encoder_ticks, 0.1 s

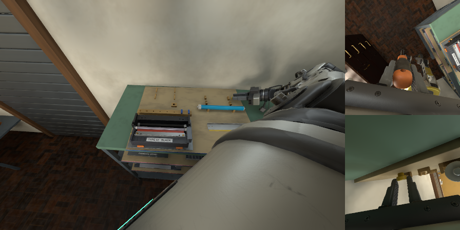R joints 11 79 -86 34 43 78 -132, 281 -658 33, 81 35 -47, -39 92 0, 20. L joints 122 61 -88 116 -62 110 -120, 336 250 370, 0 0 -100, 0 -100 0, 33. Torso joints 474. Base. Head -38 51. Camera 100 -46 501, 50 -38 -78, -61 -79 0
2177,2949,1065,2434,2533,2931,544,20,3432,2741,1052,3364,1344,3297,686,33,474,0,0,2048,1620,2631

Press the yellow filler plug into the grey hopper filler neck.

2115,2944,1168,2429,2489,2926,556,0,3432,2741,1052,3364,1345,3298,686,0,474,0,0,2048,1621,2631
